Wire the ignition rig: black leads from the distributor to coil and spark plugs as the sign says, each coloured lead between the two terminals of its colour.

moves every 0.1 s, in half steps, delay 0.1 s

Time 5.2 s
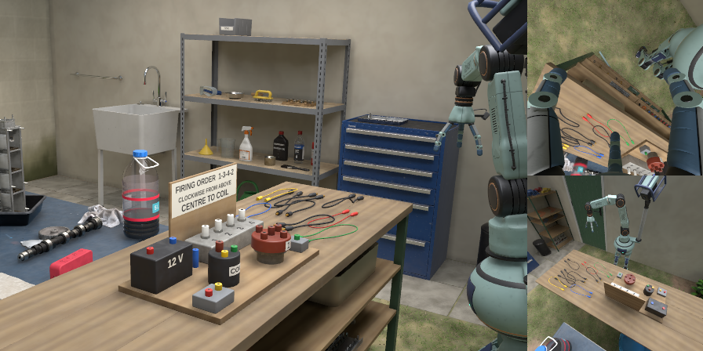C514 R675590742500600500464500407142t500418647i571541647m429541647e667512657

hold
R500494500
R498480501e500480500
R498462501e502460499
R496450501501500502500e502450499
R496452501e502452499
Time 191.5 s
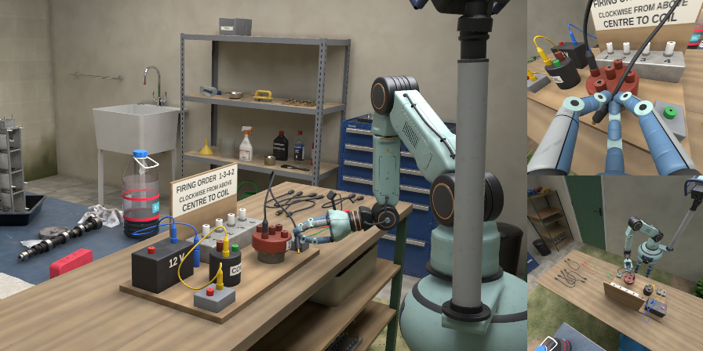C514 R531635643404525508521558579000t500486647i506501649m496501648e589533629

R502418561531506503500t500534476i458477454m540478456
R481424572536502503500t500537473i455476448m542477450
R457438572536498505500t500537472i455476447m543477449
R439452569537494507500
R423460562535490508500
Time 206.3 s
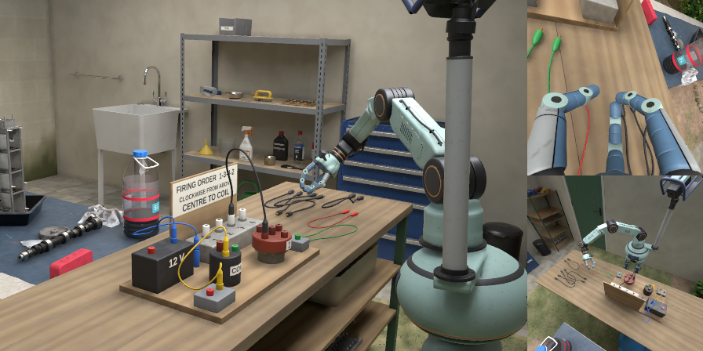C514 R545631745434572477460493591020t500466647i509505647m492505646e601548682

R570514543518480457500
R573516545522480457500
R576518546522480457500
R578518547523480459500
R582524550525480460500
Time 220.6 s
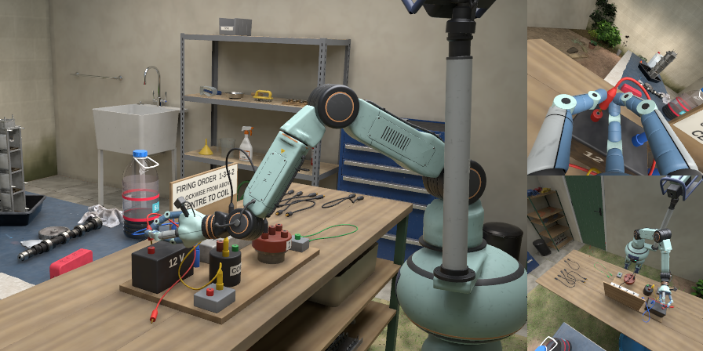C514 R435622591408520534535500594006t500478646i505502647m495502647e542539584

R500502500
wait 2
R498502501
R496506501503500501500
R496510501
R502512499
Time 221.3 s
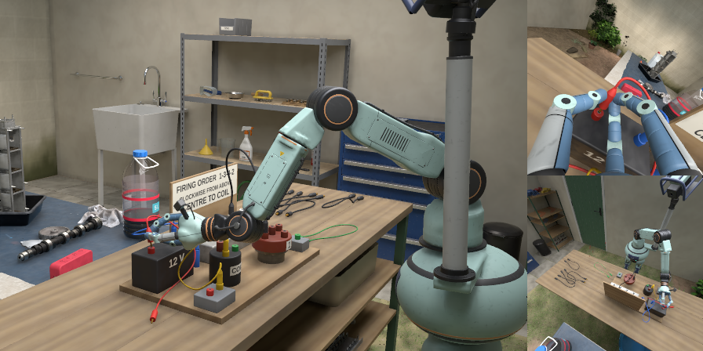C514 R435623591408519534535500594006t500478646i505502647m495502647e541541584

R506510498
R506510498
R506512498
R500500500500500500500
R496496501
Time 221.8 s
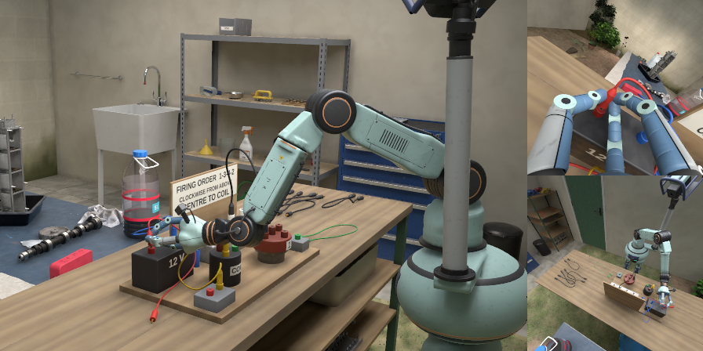C514 R436625591408519534535500594005t500478646i505502647m495502647e541543584

hold
hold
hold
hold
Rt500520489i472485476m528485476
R500498500t500530481i462479460m538480460
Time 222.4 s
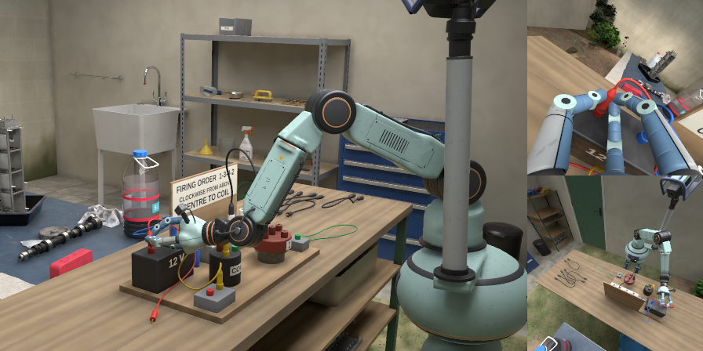C514 R436625591408519534535499594005t500478646i505502647m495501647e541542584

R502500499t500533478i460478454m540478454
R504504499
R502508499
R502512499m540478454
R502516499
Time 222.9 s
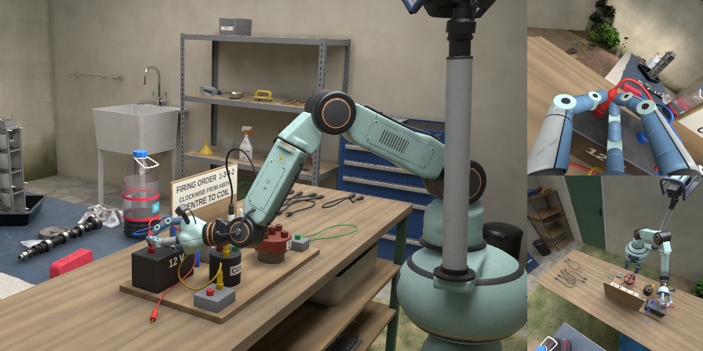C514 R436625591408518534535500594004t500480645i504502646m495502646e540543584

R502520499
R502522499
R502524499
hold
R501516502500500496500
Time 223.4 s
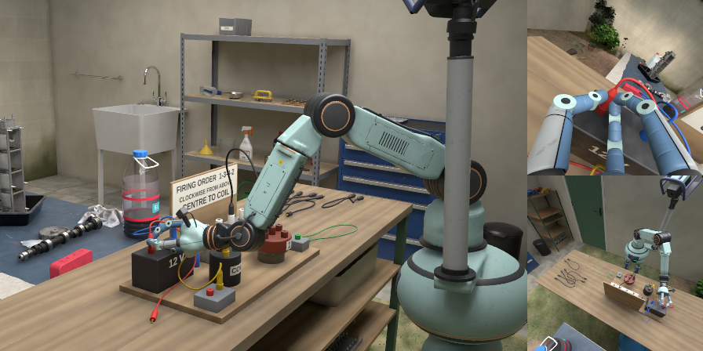C514 R436627591408517534535500594004t500480645i505502647m496502646e540545583

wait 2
R498512501
R498508501
Rt500532480
R501508502
hold
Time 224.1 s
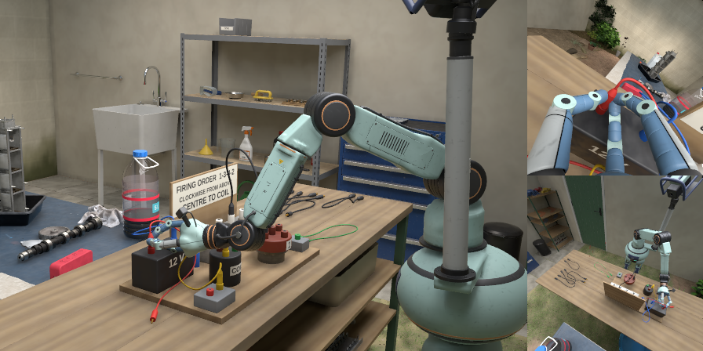C514 R436627591408518534535500594004t500480645i505502647m496501646e540544583

hold
Rt500498498i487494491m512494491
Rt500481498i504503500m496503500
R498508501t500483497
Rt500482498m495505501
Rt500499501m492506501
Rt500506503m489507502
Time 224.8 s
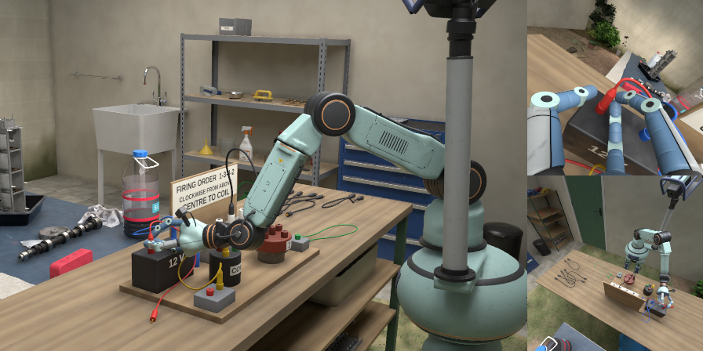C514 R436627591408519534535500594021t500461642i509504647m495504646e540544583

Rt500509503m486507503
Rt500506501m484505504
Rm484503505
Rm484500505
Rm487496504
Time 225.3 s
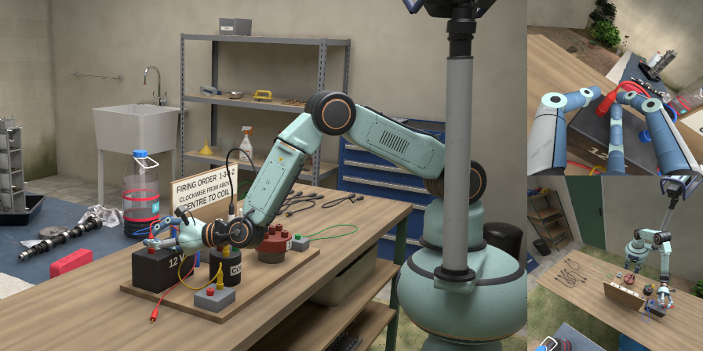C514 R436626591408520535535499594021t500468645i509505647m490508647e540543583

Rm491493502
R506512500m497491499
R528510494501498497500m498492498
R552502484502498493500m497494499
R560476466497502493500m497496500
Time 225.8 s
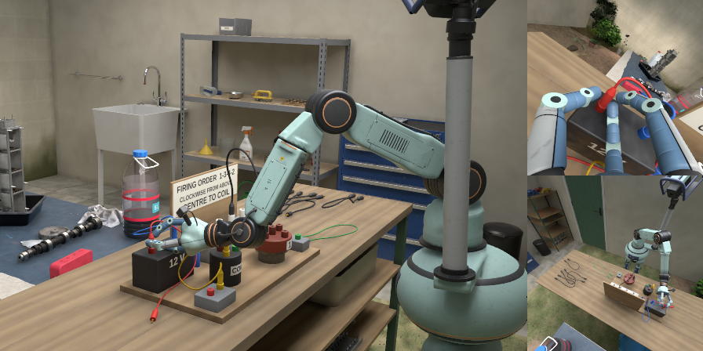C514 R438627590408521534534498594020t500469645i509505647m488500648e541542583

R553452447493510494500m499497499
R530448439486526497500t500498501m500498499
R508454437478538498500
R497470437471538496500t500498501
R497486441467536493500t500499501
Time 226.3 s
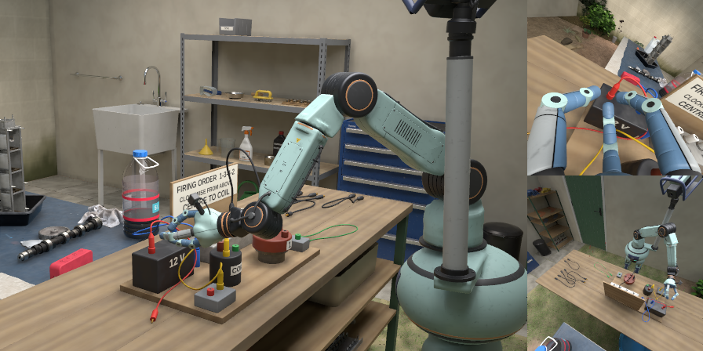C514 R449617578416529546549506587023t500467646i509505647m485496647e550531573

R498502449467534491500
R498516456465532488500
R497526465464530486500
R497532471464528484500
R497534480461524483500
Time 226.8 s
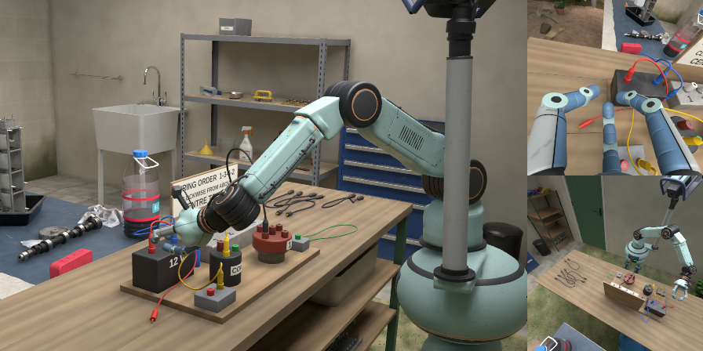C514 R448619565437553556575524562024t500466647i509505647m485496647e550537565

R498534484461524483500
R497534486459524484500
R497538486459522482500
R498538488459520482500
R498542490459518482500
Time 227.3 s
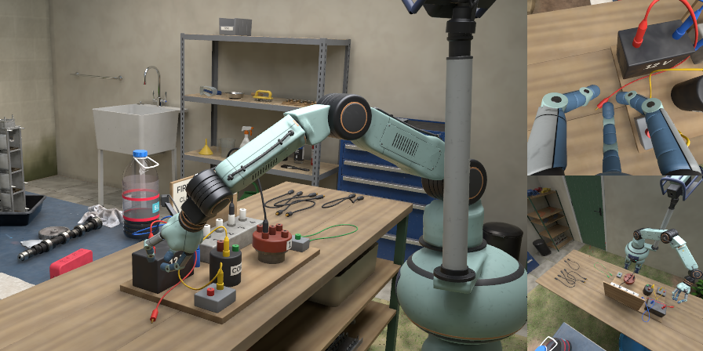C514 R448629559459581543590529532024t500466647i509505647m485496647e545544567

R496546489457518482500
R496550491457518482500
R495548493462516485500
R494548496468512489500
R495548498482508492500
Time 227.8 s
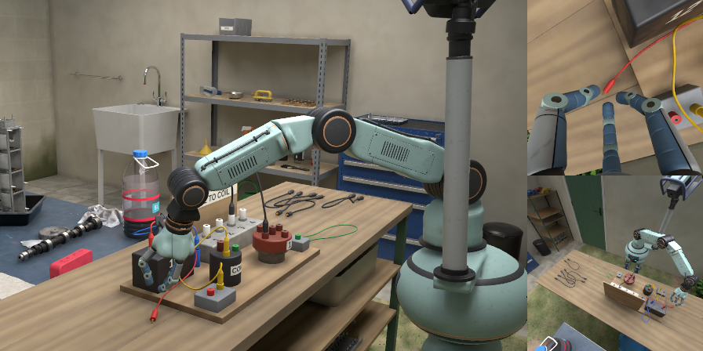C514 R447642556478597514598521507024t500466647i509505647m485496647e538553574

R496542501
R497526499497500499500
hold
R501500502500500500500
hold
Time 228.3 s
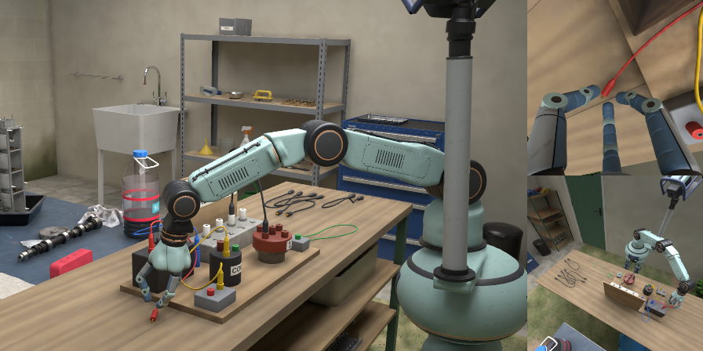C514 R447651555482598506598518502024t500466647i509505647m485496647e536560576

R500500500
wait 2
Rm502505500
Rm505508500
Rm505507500
Rm504504500
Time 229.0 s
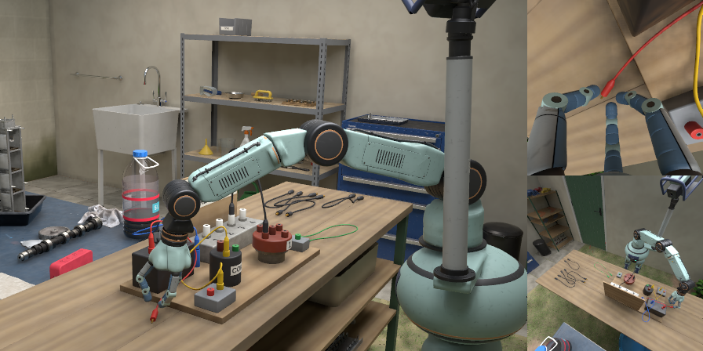C514 R447651555482598506598518502021t500466647i509505647m488502647e536560576

hold
hold
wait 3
R497510499m500501500
R497520497
R495528498
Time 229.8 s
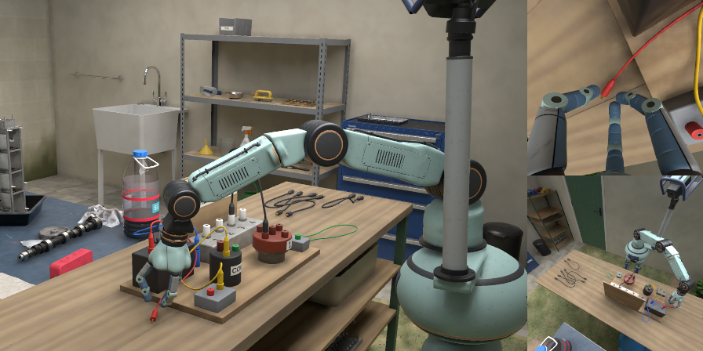C514 R446651555482598506598518502020t500466647i509505647m491505647e535561575

R494530500
R494526502
R497518503
R499508503
hold
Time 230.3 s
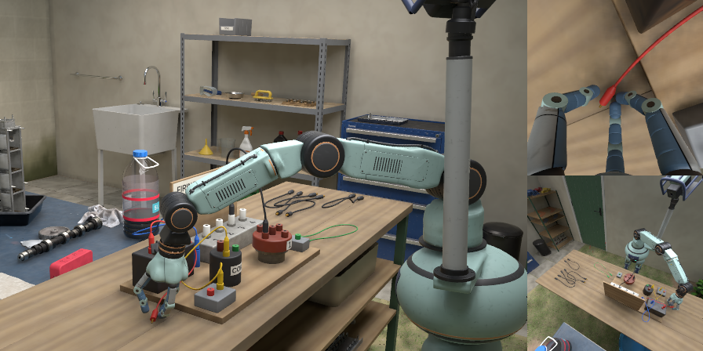C514 R445658555482598506598517501020t500466647i509505647m491505647e534567575

R500500500
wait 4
R498506501t500505500i496498500m505497500
R498510501
Rt500505500i495498500
Rt500505500
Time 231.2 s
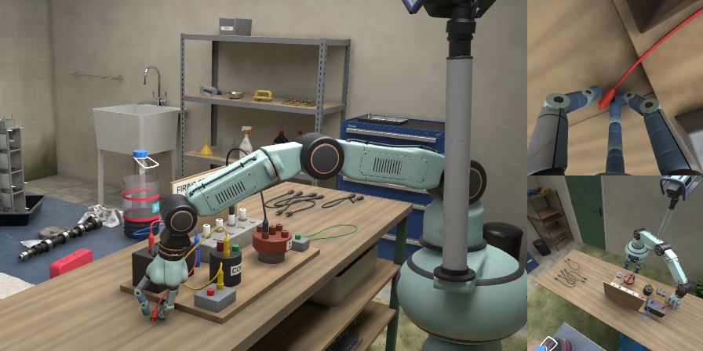C514 R445659555482598506598518502014t500470647i508504647m494503647e534568575

Rt500505500i496499499m502499499
Rt500505500
Rt500501499i496499498m503499498
Rt500508497i486493492m513493492
Rt500516493i477488484m522488484
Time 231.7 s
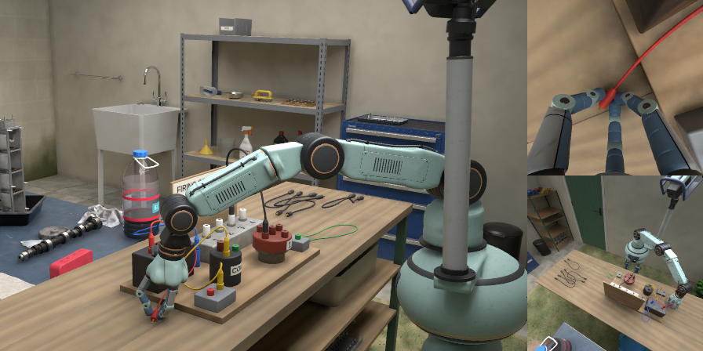C514 R445659555482598506598518501010t500475647i507503648m494503647e534568575

Rt500521490i472485477m528485477
hold
hold
R502476499502500499500
R504450499506500500500
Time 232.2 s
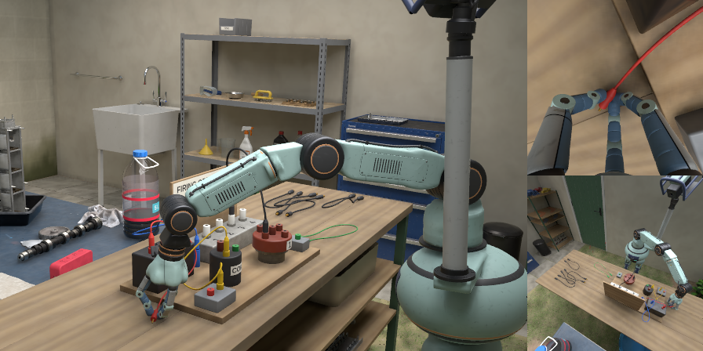C514 R445660555482598506598518501006t500478645i505501647m495501646e534568575

R513440499523498500500
R523446500540494497500
R530454499547492499500
R532462500549492500500
R530466501550494502500
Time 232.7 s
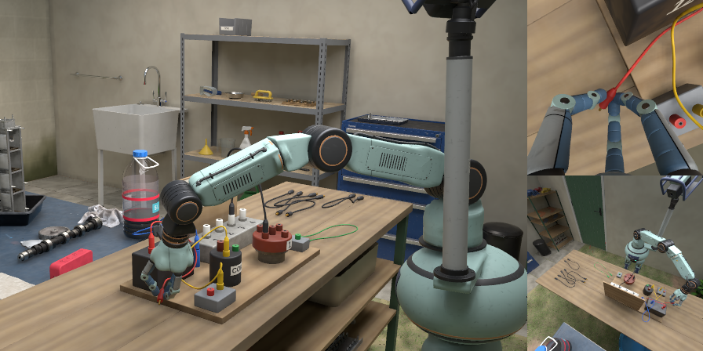C514 R449646556482594529598515509006t500478645i505501647m495501647e537561568

R530470501552494501500
R531474503550494502500
R533476502551492504500
R533478502551492504500
R533478502549494505500
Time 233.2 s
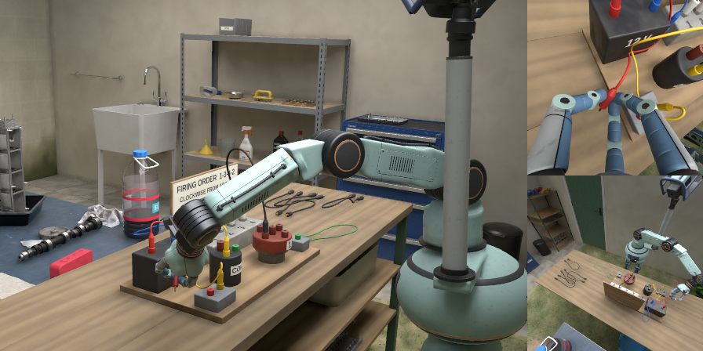C514 R458637558477571567597510522006t500478645i505501647m495501647e542563557

R536478503549494505500
R536478505549494505500
R540478508549494505500
R546480508548494507500
R548490507539494506500
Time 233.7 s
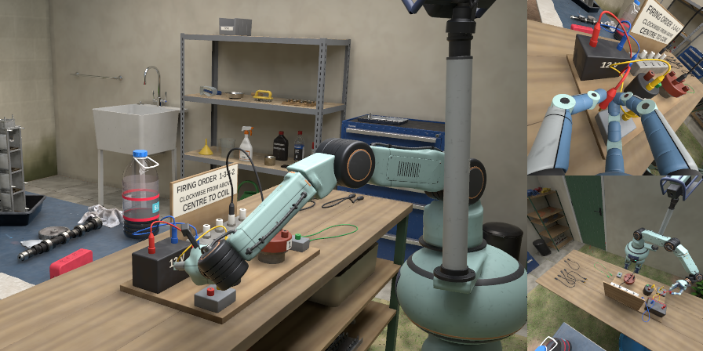C514 R467630560470533590595502531006t500478645i505501647m495501647e546566548

R546504508527496504500
R528524506516498502500
R510536503
R503526501
R500508500499502498500
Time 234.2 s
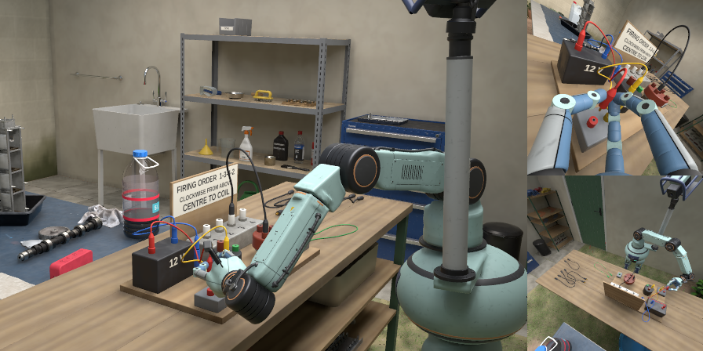C514 R476632561466511593594499534006t500478645i505501647m495501647e548569545

R500502500
hold
hold
hold
hold
R503512501501500502500
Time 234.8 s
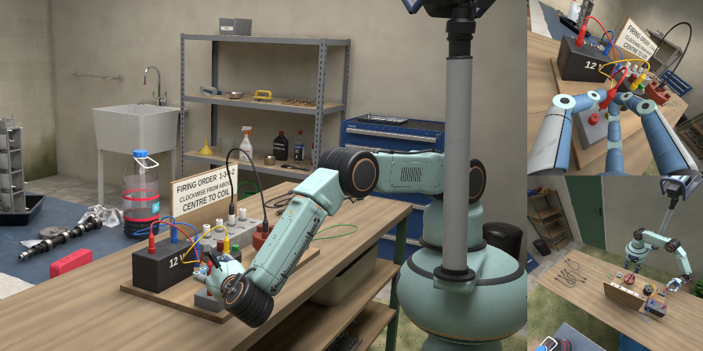C514 R476633561467512594594498534006t500478645i505501647m495501647e548570545

R503524503503500503500
R503524501503500503500
R500518500503500503500
R500510500
hold
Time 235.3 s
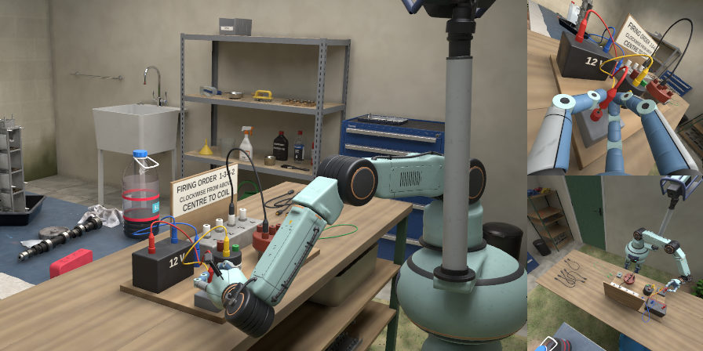C514 R477638562467509594594499534006t500478645i505501647m495501647e547575544

hold
R501504502
R501508502499500498500
R501510502
R501510502
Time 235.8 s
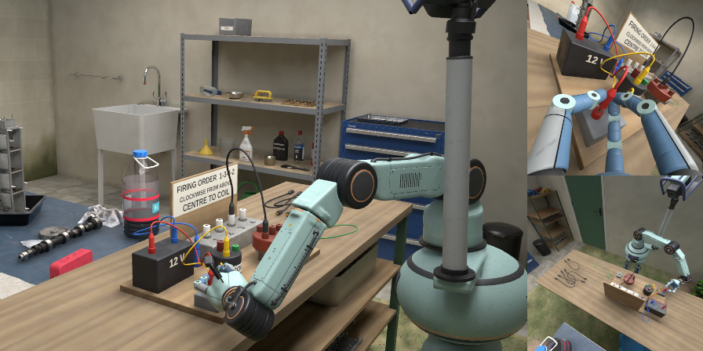C514 R477639562467509594594499534006t500478645i505501647m495501647e547576545

R500510500
R500512500
R500510500
hold
R500500500
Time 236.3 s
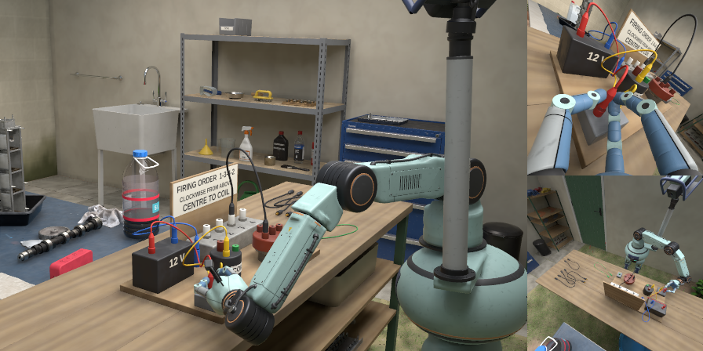C514 R477641562467509594594499534006t500478645i506501647m496501646e547578544

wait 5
Rt500528484i463481463m536481464
Rt500533479i460479454m540479455
R500504500i459478454m540479454
R500510500
R500514500
R501516502
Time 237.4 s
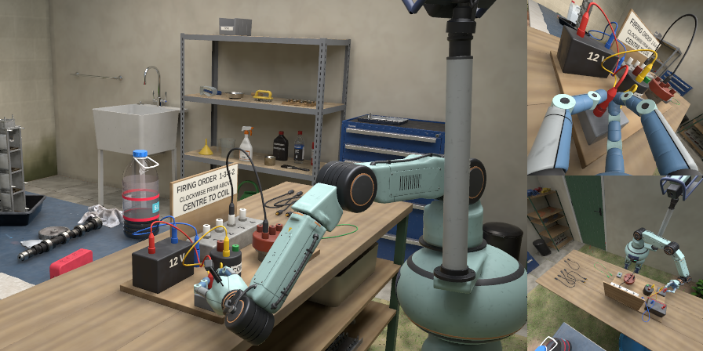C514 R477641562467509594594499534004t500479645i506501647m496501646e547578544

R501518502
R500518500
R501518502
Ri458479453
Rm538479455
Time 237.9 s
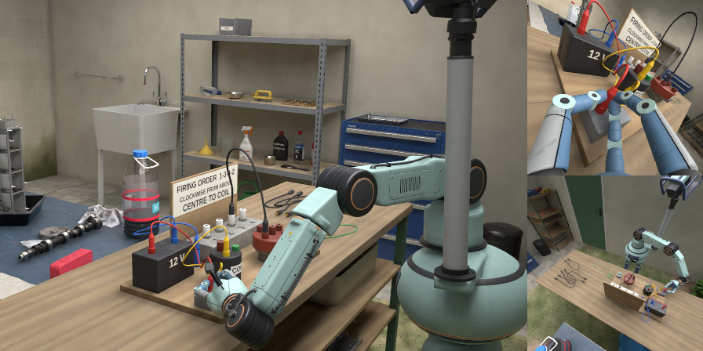C514 R477643562466508594594500534004t500479645i507501647m498500646e547580544

hold
hold
R501510502
R501504502
R499502503
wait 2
